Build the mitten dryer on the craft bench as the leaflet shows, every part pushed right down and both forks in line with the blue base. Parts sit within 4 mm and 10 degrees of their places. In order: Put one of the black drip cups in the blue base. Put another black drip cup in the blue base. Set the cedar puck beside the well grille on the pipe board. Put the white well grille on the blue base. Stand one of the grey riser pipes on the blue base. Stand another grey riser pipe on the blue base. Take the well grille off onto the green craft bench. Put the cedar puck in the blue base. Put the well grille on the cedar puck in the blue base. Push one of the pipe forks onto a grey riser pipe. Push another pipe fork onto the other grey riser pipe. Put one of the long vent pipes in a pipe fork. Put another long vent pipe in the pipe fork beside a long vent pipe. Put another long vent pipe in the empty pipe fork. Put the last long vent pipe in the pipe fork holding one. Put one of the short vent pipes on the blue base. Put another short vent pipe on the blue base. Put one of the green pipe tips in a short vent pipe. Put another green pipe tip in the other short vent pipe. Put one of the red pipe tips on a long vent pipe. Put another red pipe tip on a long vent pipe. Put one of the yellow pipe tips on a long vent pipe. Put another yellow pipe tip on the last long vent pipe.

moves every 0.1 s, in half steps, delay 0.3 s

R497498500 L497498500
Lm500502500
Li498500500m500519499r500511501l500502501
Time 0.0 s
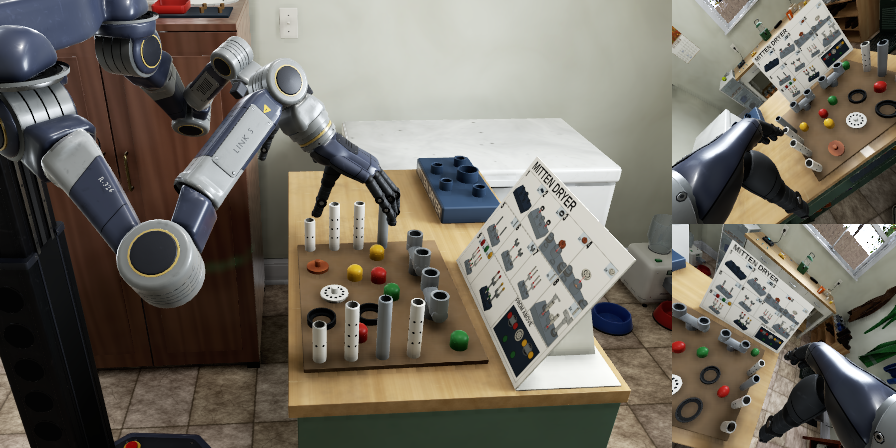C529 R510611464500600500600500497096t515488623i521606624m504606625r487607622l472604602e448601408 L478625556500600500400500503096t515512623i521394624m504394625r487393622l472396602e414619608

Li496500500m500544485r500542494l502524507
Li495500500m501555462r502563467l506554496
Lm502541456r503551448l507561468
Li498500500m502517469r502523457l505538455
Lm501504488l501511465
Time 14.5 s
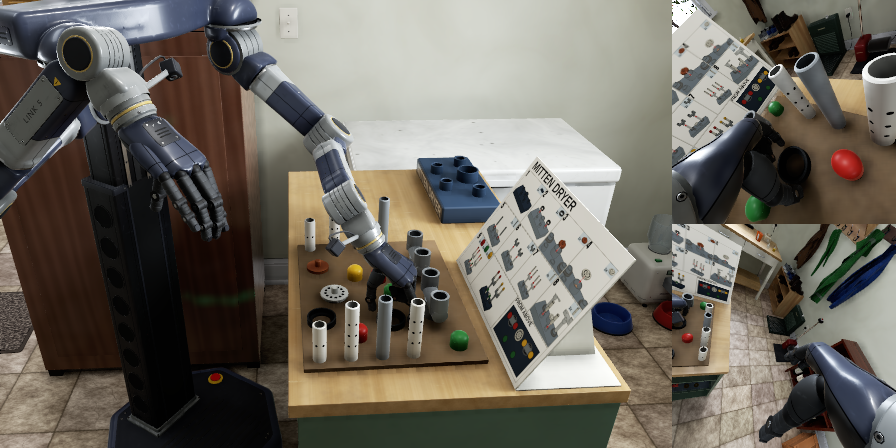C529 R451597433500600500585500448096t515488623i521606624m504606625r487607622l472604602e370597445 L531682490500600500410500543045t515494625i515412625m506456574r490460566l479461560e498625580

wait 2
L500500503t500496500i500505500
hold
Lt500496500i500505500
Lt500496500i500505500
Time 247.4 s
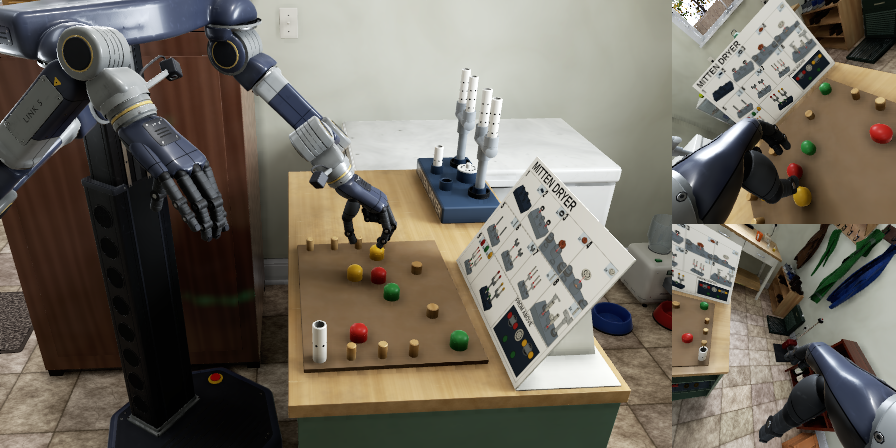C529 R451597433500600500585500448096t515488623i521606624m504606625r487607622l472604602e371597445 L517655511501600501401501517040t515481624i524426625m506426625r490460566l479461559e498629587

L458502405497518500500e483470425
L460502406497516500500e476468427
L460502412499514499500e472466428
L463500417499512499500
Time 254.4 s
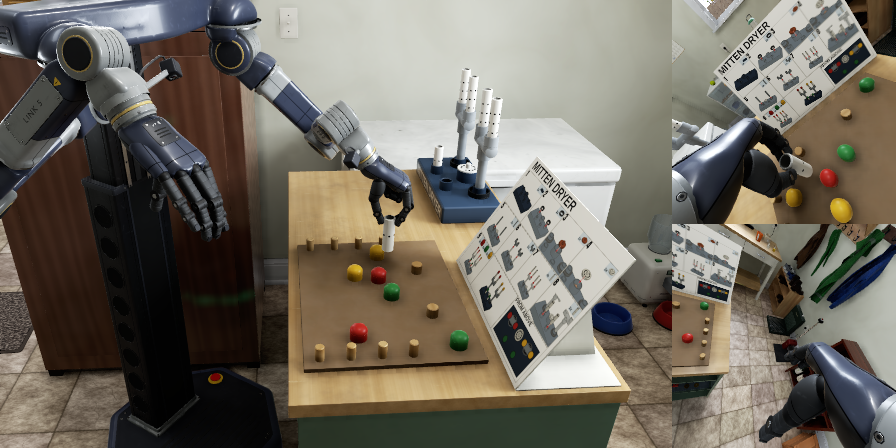C529 R451597433500600500585500448096t515488623i521606624m504606625r487607622l472604602e371597445 L535651537500600500400500498017t516471624i523437625m506440625r490457556l478458551e497632608

L547496598501478499500e487504546
L547496598501478499500e487502543
L547496598501478501500e487498540
L547494598500478500500e488496536
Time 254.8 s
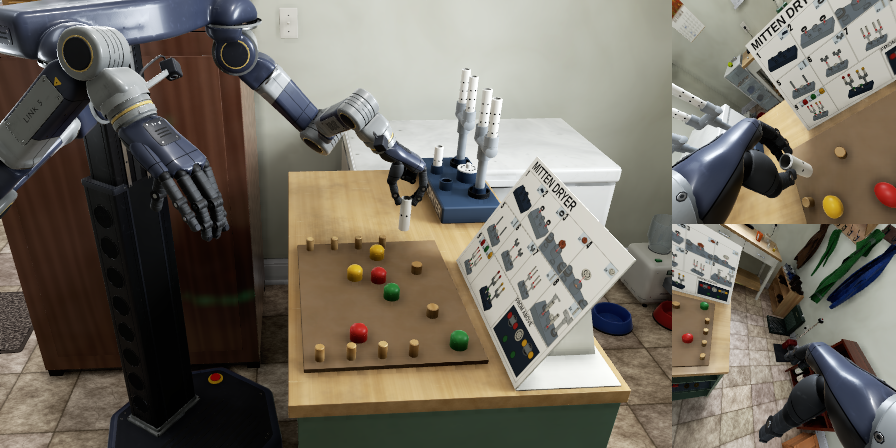C529 R451597433500600500585500448096t515488623i521606624m504606625r487607622l472604602e371597445 L546650558500600499402500481017t515471624i523437625m506440625r490457556l478458551e494634619

L547494598500480500500e491496536
L547494598500482500500e494492533
L547494598501482499500e495490531
L547494598501482499500e498488528
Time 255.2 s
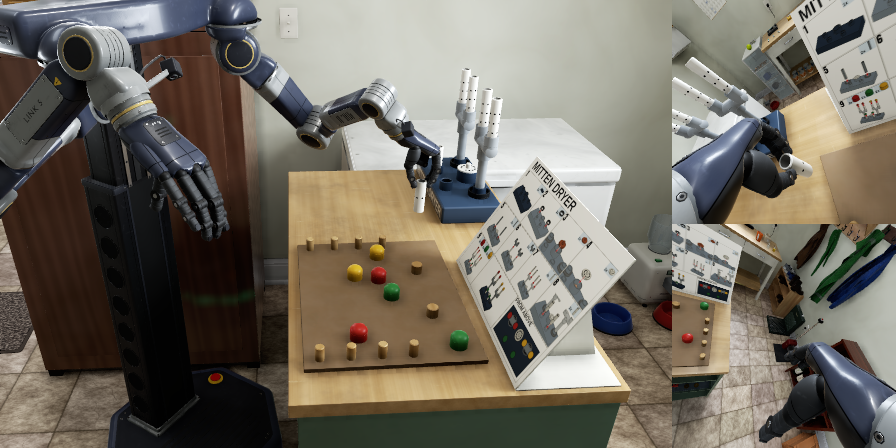C529 R451597433500600500585500448096t515488623i521606624m504606625r487607622l472604602e371597445 L555649577500600500406500467017t515471624i523437625m506440625r490457556l478458551e491634626

L547494598500482500500e499486527
L547494598500484500500e501482525
L546494597501486499500e503482525
L543496591501488499500e506482522
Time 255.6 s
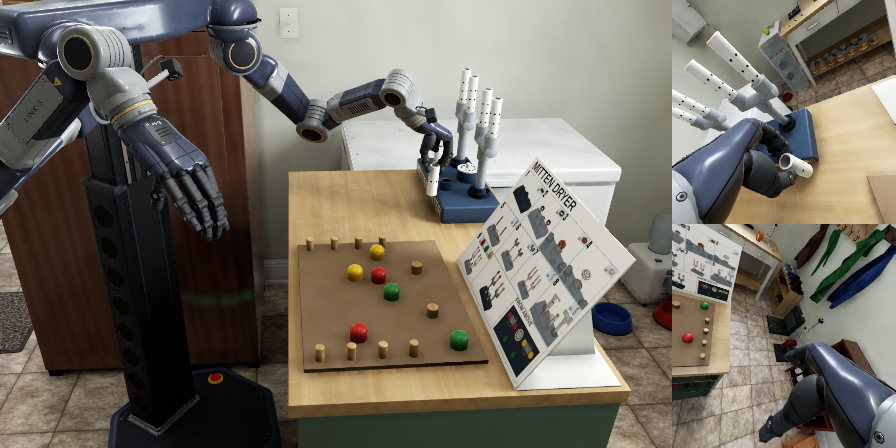C529 R451597433500600500585500448096t515488623i521606624m504606625r487607622l472604602e371597445 L568648601499600500412499453017t515471624i523437625m506440625r490457556l478458551e490631634

L536498573499490499500e506484517
L527498556500494497500
L515506536501496499500
L506510520
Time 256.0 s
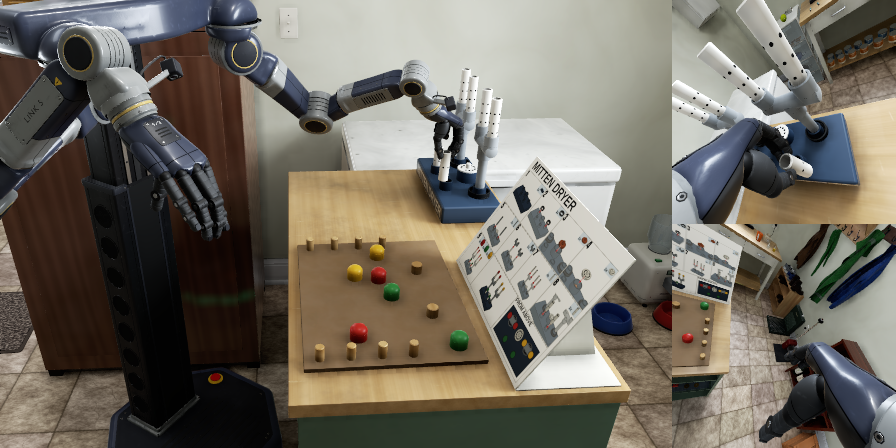C529 R451597433500600500585500448096t515488623i521606624m504606625r487607622l472604602e371597445 L578647620500600499416499445017t515471624i523437625m506440625r490457556l478458551e491627639

L503510508
L500508503
hold
hold
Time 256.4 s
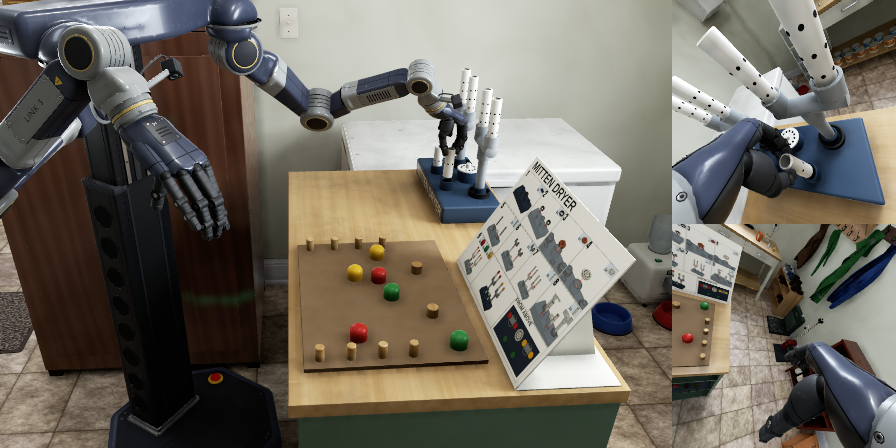C529 R451597433500600500585500448096t515488623i521606624m504606625r487607622l472604602e371597445 L580649625500600500417500444017t515471624i523437625m506440625r490457556l478458551e491627640

hold
hold
hold
L496498499
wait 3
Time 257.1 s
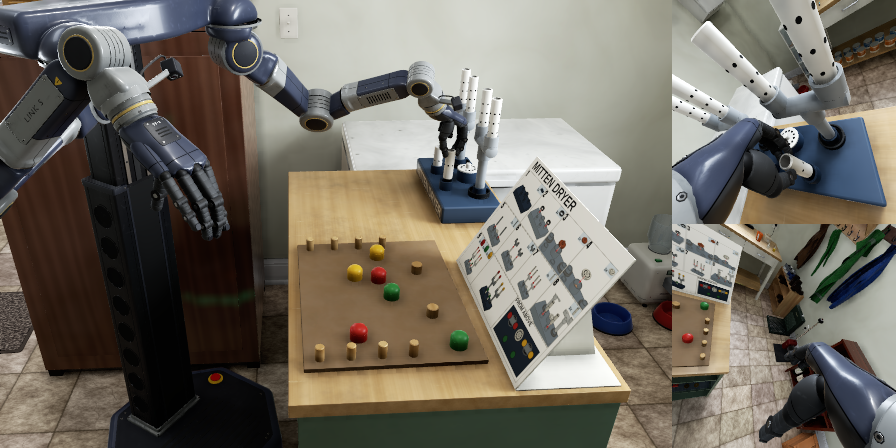C529 R451597433500600500585500448096t515488623i521606624m504606625r487607622l472604602e371597445 L580650625500600500417500444017t515471624i523437625m506440625r490457556l478458551e491627640

L496504502
L496508502
L496514502
L496520502t499487497
L497522500
